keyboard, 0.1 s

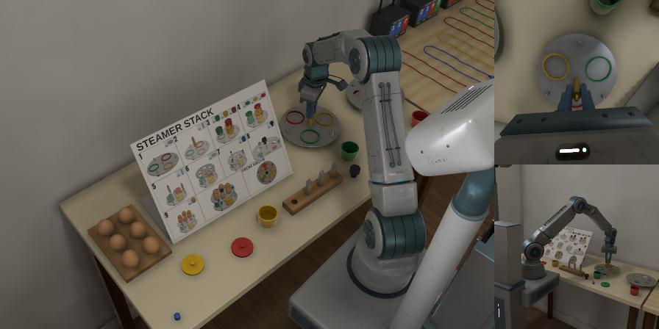R 204 1115 1212, 1 100 0, -44 0 -90, 15. Base. Camera 1187, 0 75 66, 100 0 0

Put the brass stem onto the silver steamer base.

> e12 x15
